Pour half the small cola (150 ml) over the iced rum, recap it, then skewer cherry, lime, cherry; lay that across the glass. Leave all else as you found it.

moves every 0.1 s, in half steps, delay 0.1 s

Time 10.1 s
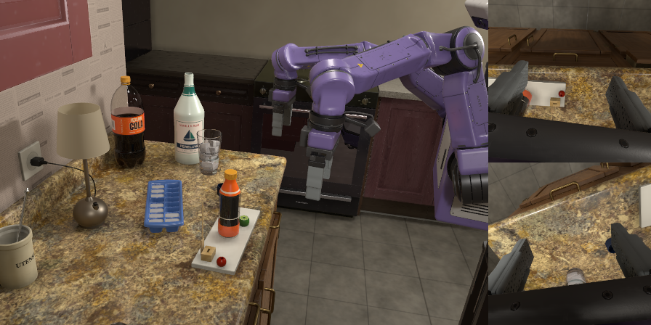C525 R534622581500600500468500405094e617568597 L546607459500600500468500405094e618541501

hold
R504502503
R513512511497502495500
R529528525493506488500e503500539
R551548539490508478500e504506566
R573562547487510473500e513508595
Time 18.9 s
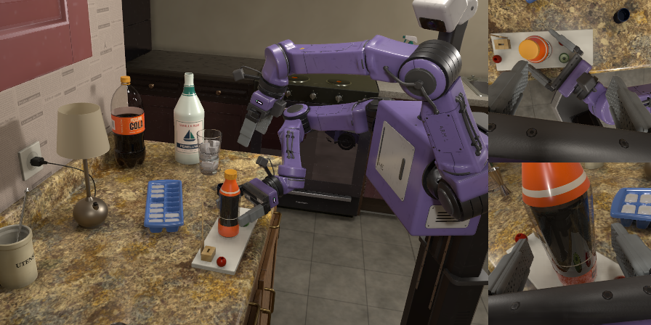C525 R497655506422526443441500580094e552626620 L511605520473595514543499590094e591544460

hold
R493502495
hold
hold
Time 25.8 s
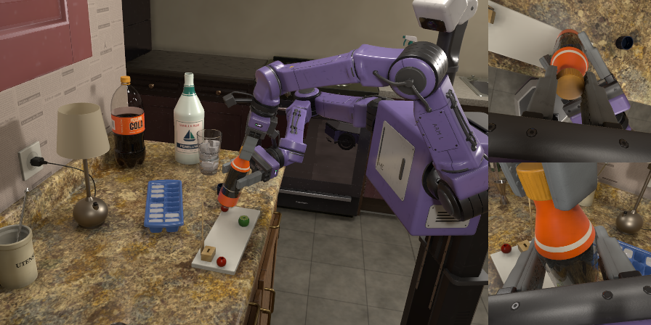C525 R498635521422514439438472573058e560614635 L507618522473595514494484599031e588545468

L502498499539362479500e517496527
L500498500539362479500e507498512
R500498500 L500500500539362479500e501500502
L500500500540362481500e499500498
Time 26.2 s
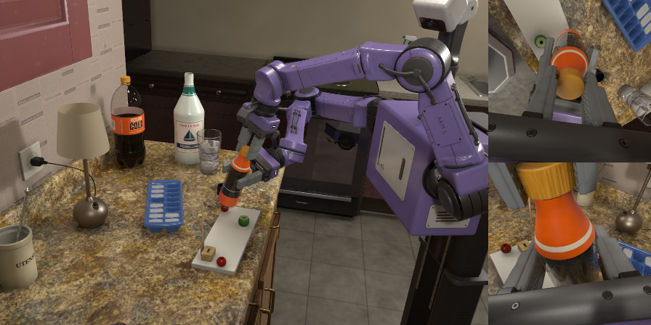C525 R498635521422514439438471573058e560614635 L507618522473595514426470560031e592544473

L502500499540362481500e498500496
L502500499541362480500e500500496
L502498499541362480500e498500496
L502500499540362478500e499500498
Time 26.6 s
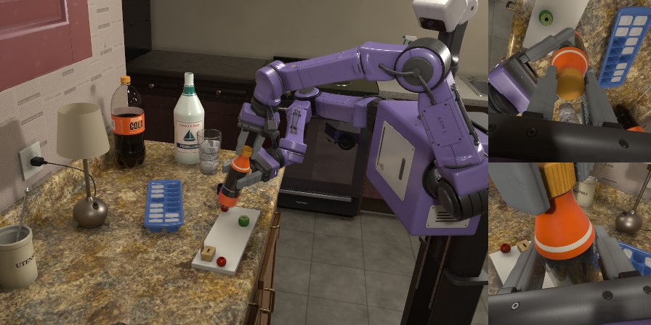C525 R498635521422514439438471573058e560614635 L507618522473595514406477474031e592544473

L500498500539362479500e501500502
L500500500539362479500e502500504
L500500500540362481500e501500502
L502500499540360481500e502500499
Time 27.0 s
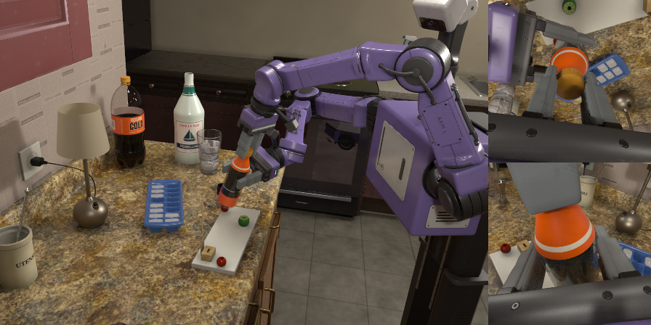C525 R498635521422514439438471573058e560614635 L507618522473595514443496418031e592544473

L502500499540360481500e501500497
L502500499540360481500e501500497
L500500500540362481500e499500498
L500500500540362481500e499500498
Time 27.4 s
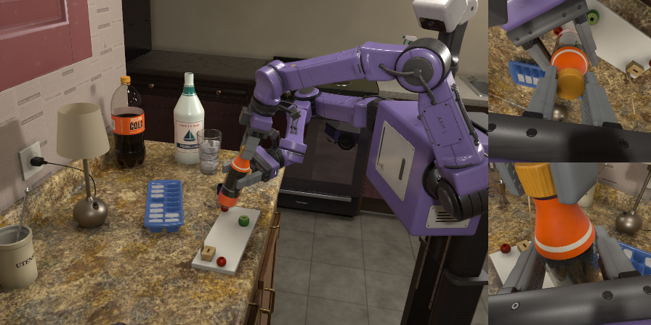C525 R498635521422513439438471573058e560614635 L507618522473595514519520404031e592544473

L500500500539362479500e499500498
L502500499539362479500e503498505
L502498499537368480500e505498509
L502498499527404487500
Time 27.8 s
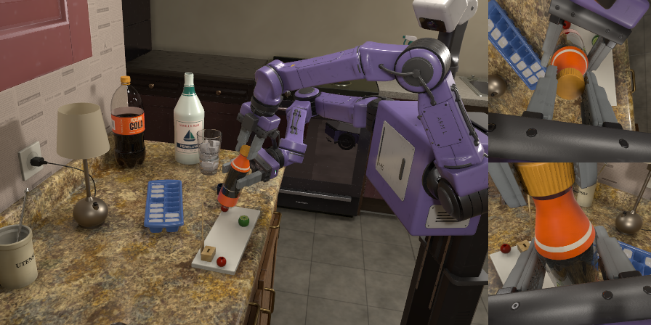C525 R498635521422513439438471573058e560614635 L507618522473595514582530451031e592544473

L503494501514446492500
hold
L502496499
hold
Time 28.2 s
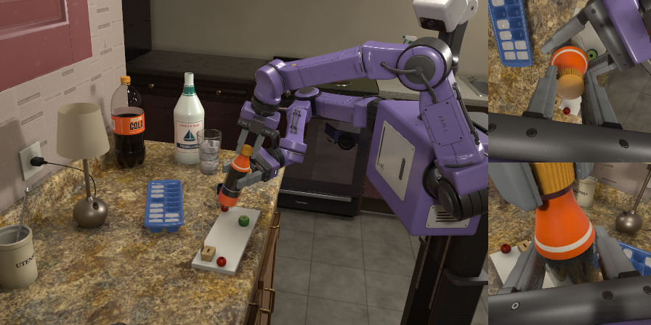C525 R498635521422514439438472573058e560614635 L507617522473595514596528493031e593544474

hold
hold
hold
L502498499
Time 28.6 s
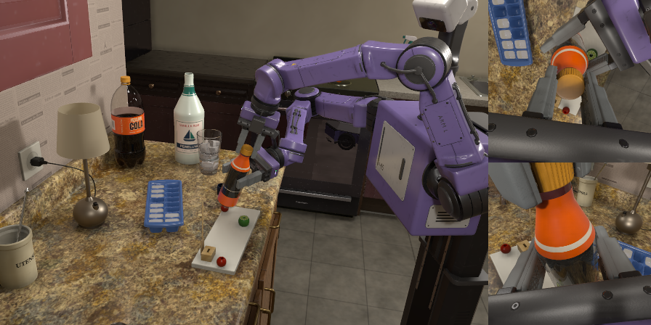C525 R498635521422514439438471573058e560614635 L507617522473595514596528493031e593544474

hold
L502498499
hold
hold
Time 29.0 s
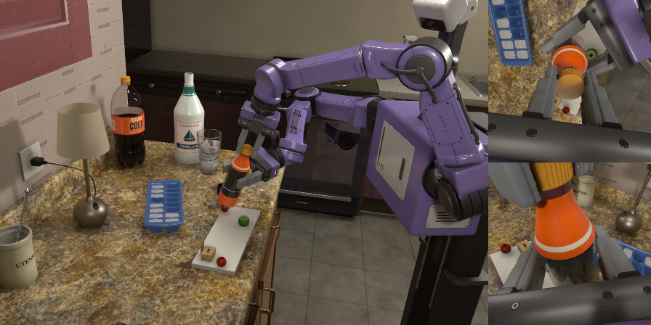C525 R498635521422514439438472573058e560614635 L507617522473595514596528493031e593544474

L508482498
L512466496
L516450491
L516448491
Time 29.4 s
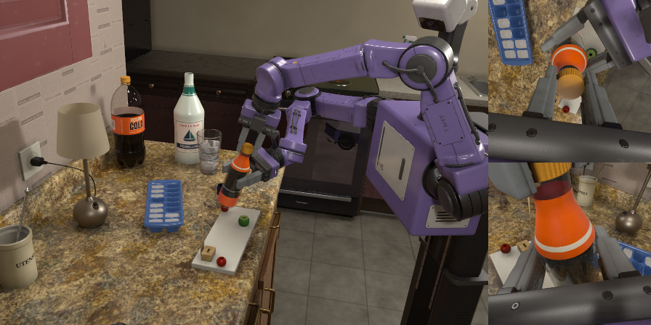C525 R498635521422514439438472573058e560614635 L508615522473595514596528493031e594543474

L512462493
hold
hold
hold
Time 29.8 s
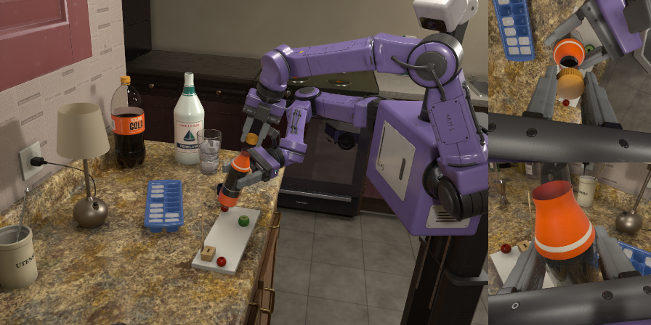C525 R498635521422514439438471573058e560614635 L510608520473595514596528493031e597541472

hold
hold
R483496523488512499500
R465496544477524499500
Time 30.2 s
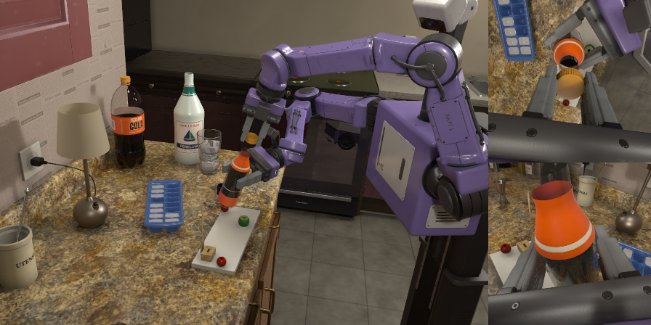C525 R498635521422514439438472573058e560614635 L510608521473595514596528493031e597541472

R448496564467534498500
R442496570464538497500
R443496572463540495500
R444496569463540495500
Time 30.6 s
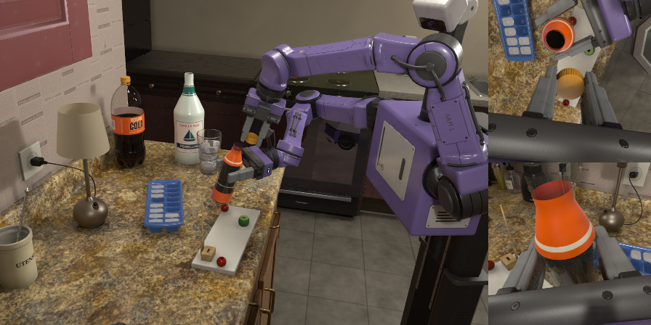C525 R491634529414507450450484585058e562617636 L510608521473595514596528493031e597541472

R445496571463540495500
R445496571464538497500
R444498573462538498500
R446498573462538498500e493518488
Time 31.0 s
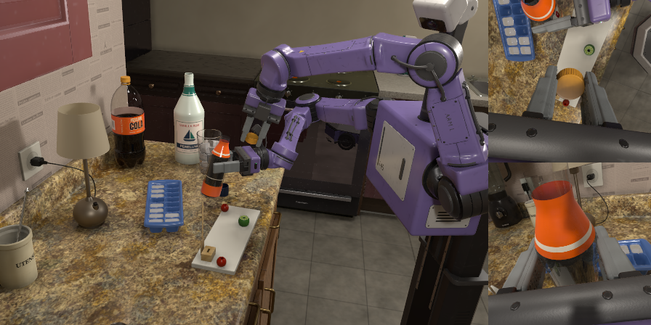C525 R482634541405501470470504595058e562620635 L510608521473595514596528493031e597541473

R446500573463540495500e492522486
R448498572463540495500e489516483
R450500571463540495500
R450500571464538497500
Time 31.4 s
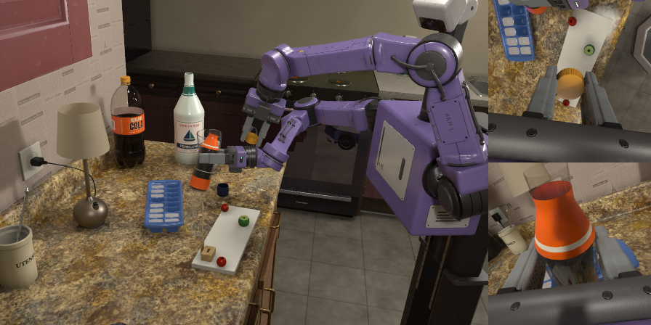C525 R472634553400499491491525596058e561623634 L510608521473595514596528493031e597541473

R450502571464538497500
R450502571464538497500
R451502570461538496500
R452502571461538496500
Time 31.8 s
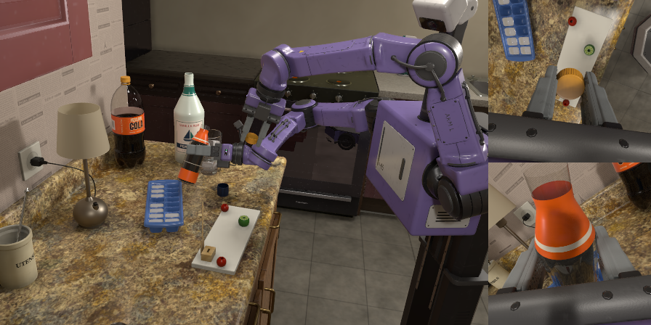C525 R464635564401502513513544589058e558624630 L510608521473595514596528493031e597541473

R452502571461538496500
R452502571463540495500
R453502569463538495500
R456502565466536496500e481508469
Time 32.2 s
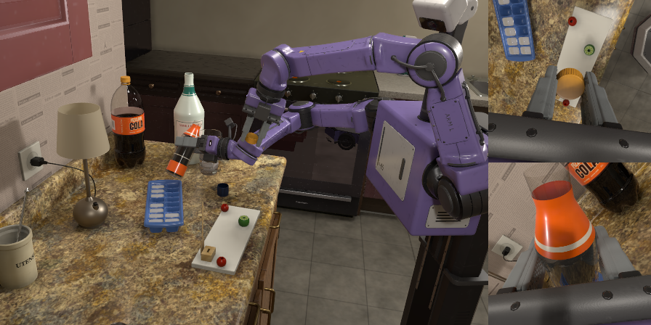C525 R455635576406510533532561572058e555624627 L510608521473595514596528493031e597541473

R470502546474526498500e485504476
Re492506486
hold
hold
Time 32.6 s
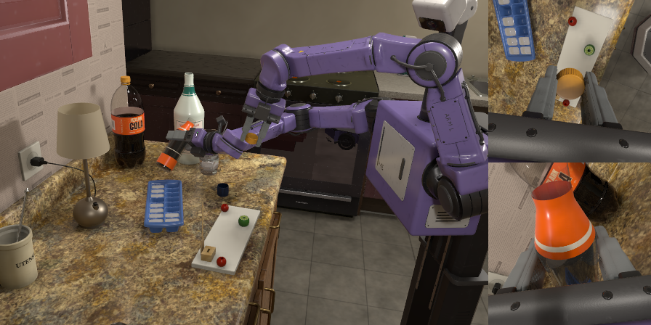C525 R449636585413518546544571555058e553625622 L510608521473595514596528493031e597541473

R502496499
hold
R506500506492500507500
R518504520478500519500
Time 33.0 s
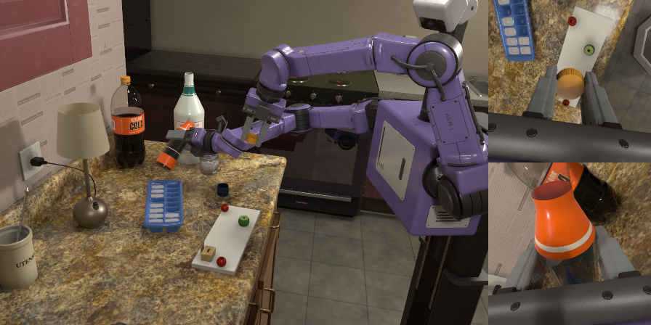C525 R449636585413518546544571555058e553625622 L510608521473595514596528493031e597541473

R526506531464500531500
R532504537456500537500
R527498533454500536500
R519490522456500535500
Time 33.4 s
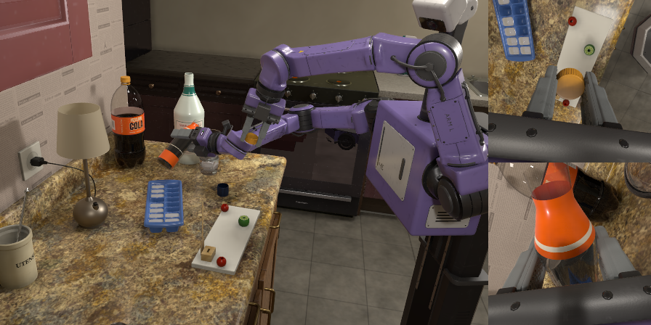C525 R453637589411514544534584543058e557627628 L510608521473595514596528493031e597541472

R510486510459500534500
R504482503465500528500
R502484499471500522500
R500484500478500519500
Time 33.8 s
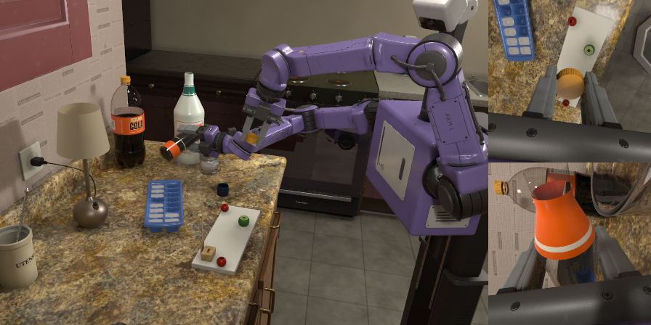C525 R455636592409507541517596521058e561629631 L510608521473595514596528493031e597541472

R502488499483500514500
R502492499488500511500
R502494499492500507500
R502494499494500506500
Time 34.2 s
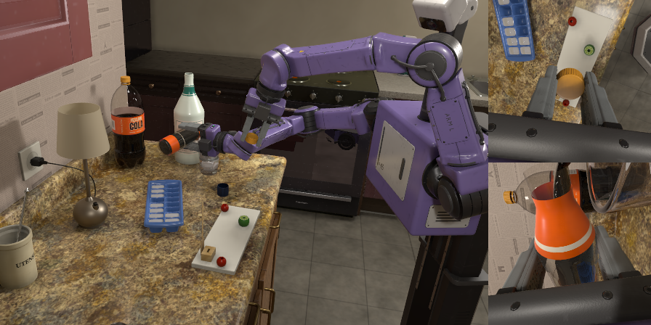C525 R455634592409503541508599510058e561629632 L510608521473595514596528493031e597541473

hold
R500494500496500505500
R500494500496500505500
R500494500496500505500
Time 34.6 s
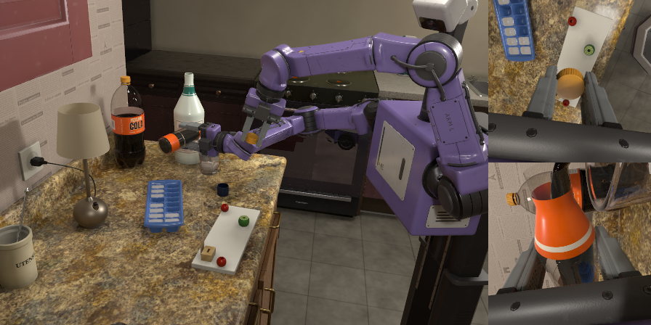C525 R455633592409502540506600507058e561629632 L510608521473595514596528493031e597541473

R502494499495500503500
R503494501495500503500
R503494501495502503500
R503494501496502505500
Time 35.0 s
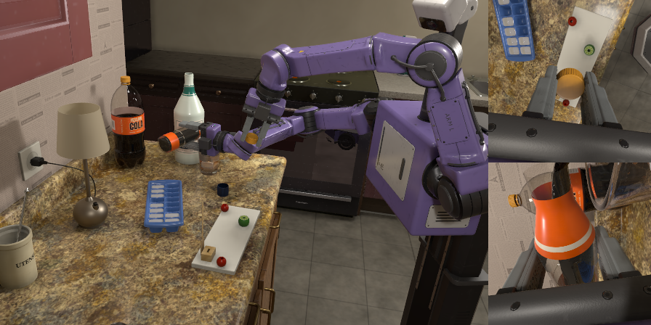C525 R455633592409502540504600505058e561629632 L510608521473595514596528493031e597541473

R502494499496500505500
R502494499496500505500
R502496499496500505500
R500496500496500505500
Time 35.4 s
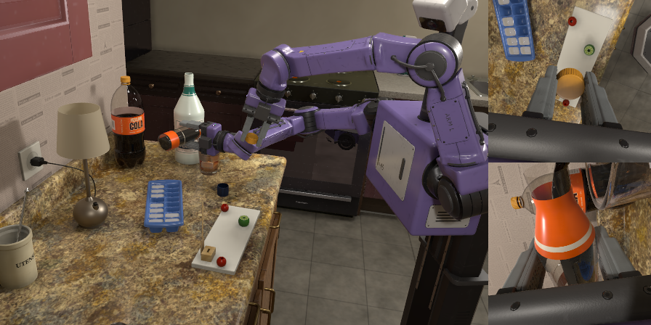C525 R455632592409501541502600502058e561630632 L510608521473595514596528493031e597541473

R500496500496500505500
R500494500496500505500
R503494501495500503500
R503494501495500503500
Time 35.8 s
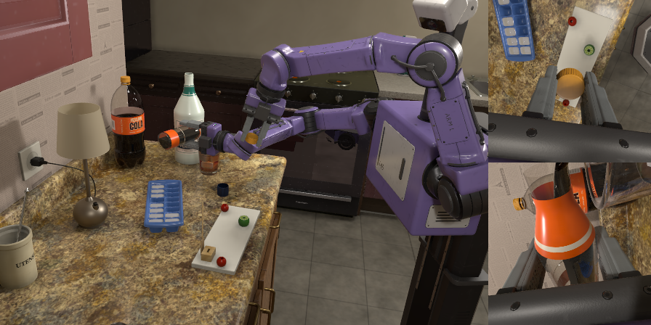C525 R455632592409500541500600500058e561630632 L510608521473595514596528493031e597541473

R503494501495500503500
R502494499496500505500
R502500499502500499500
R499512498517500489500
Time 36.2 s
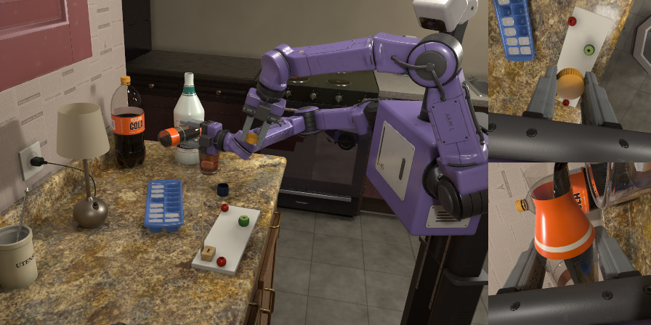C525 R455631592409499541498600497058e562630632 L510608521473595514596528493031e597541473

R499522498531500474500
R499528498544500465500e496496497
R497528495554500457500 Le498500492
R493526488560500451500
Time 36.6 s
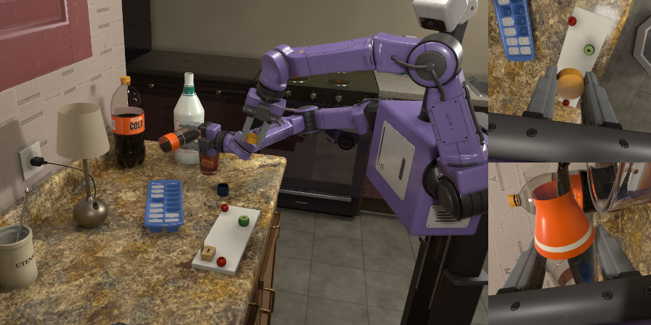C525 R455634592409503541509599511058e561629632 L510608521473595514596528493031e597541473

R482514476563500448500
R468500458564500447500
R466492455553498455500
R477490467533498473500
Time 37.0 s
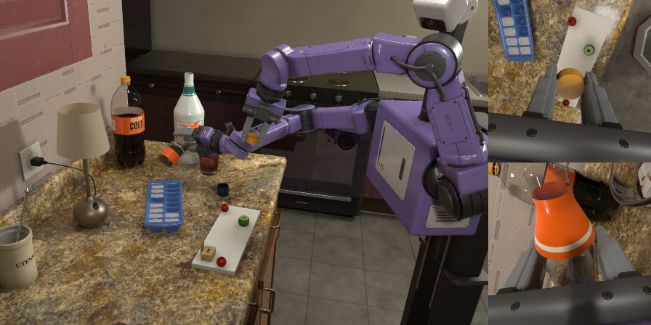C525 R451637588412515545538580547058e554626624 L510608521473595514596528493031e597541472

hold
R499496498504500498500
hold
hold
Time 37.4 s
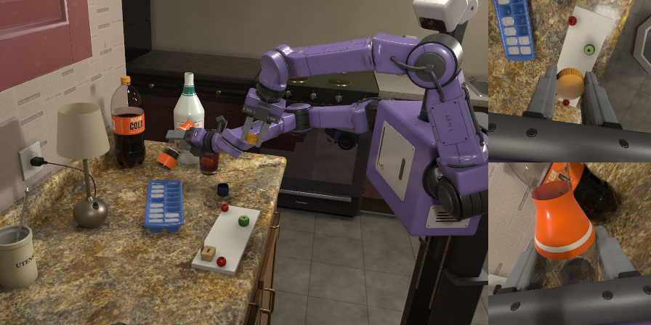C525 R449636585413518546544571555058e553625622 L510608520473595514596528493031e597541472

R519496472514486501500
R537494443528470505500
R556492422540458506500
R562492417544454506500
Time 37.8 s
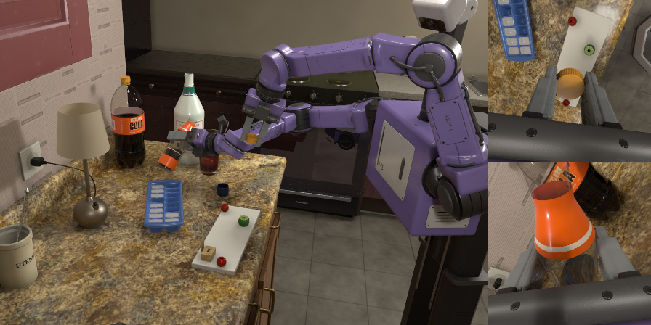C525 R451636581411515542540568562058e553624624 L510609521473595514596528493031e597541472

R564494413544452506500e523500531
R563494411544452506500e526504531
R563496411545452507500e525502530
R563496411547452506500
